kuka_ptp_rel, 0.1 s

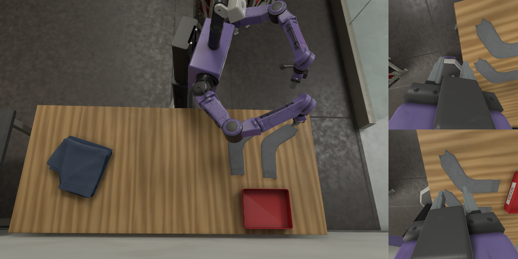R joints 116 48 83 87 -38 -115 54, 564 -238 1057, 16 7 -98, 40 -92 0, 44. L joints 117 11 84 76 -37 -111 94, 530 -20 1058, 18 -2 -98, -11 -99 0, 44. Torso joints 669. Base. Camera 162 -865 2274, -6 32 -94, 96 29 4

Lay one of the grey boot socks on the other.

R: PTP_REL {A1 0.03, A2 0.06, A3 0.00, A4 0.08, A5 0.01, A6 -0.01, A7 0.03}
L: PTP_REL {A1 0.05, A2 -0.05, A3 0.00, A4 0.03, A5 0.03, A6 0.01, A7 0.08}
SET_base({forward 10.0, left -0.3, turn_left -3.42})
